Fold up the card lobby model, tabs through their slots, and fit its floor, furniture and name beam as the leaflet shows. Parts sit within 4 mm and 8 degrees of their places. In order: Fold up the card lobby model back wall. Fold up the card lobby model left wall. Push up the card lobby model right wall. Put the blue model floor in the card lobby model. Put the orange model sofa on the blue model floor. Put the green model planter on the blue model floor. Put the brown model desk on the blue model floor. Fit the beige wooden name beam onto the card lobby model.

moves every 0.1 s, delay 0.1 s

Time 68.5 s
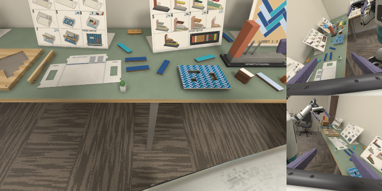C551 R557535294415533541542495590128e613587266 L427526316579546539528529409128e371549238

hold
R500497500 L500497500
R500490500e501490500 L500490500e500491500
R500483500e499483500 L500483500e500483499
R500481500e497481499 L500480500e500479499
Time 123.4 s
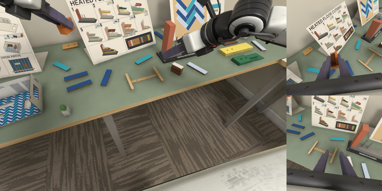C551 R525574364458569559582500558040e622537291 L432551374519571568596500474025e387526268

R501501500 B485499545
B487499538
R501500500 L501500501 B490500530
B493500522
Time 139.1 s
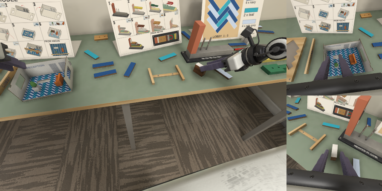C551 R573602378458571557581500559043e632538273 L379580352481577561595500530032e370537239

R493512510
R496507506
R499503502
hold
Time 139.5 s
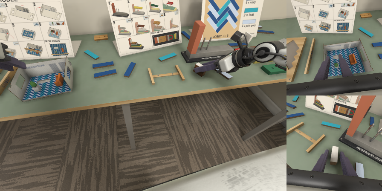C551 R570607382458571557580500559043e629540278 L379580352481577561595500530032e370537239

hold
R500500500500500500460
R500499500500500500460
R500499500500500500460
R500500500500500500461
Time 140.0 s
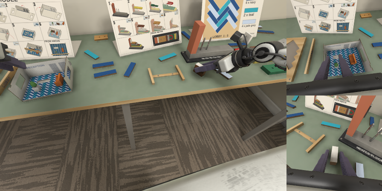C551 R570607382458571557580500559028e629540278 L379580352481577561595500530032e370537239

hold
hold
R500498500
R500487500
R500473500
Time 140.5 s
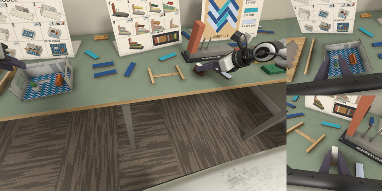C551 R570606382458571557580500559021e629540278 L379580352481577561595500530032e370537239

R500462500
R500456500
R500454500
R500457500
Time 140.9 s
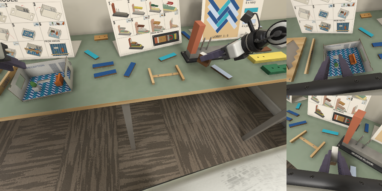C551 R570589382458571557581500559021e630538276 L379580352481577561595500530032e370537239

R500467500
R500478500
R499489501
R499497501
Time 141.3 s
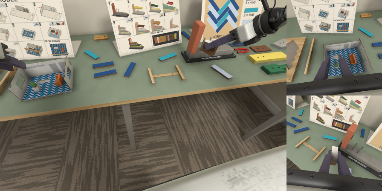C551 R570576382458571557581500559021e630536276 L379580352481577561595500530032e370537239

hold
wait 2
B501500504
B503500513
R500500500 B506500523
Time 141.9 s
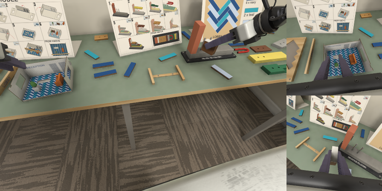C551 R570576383458571557580500559021e630536277 L379580352481577561595500530032e370537239

R499500500 L499500500 B508500531
L499500500 B509500539
B511501547
R499499500 L499500499 B513501554
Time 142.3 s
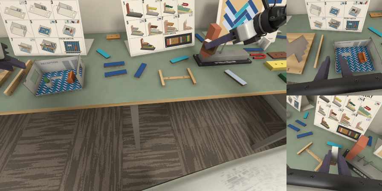C551 R570576382458571557580500559021e630536277 L379580352481577561595500530032e370537239

R498500501 B515501561
B516501567
B517501571
B518501574
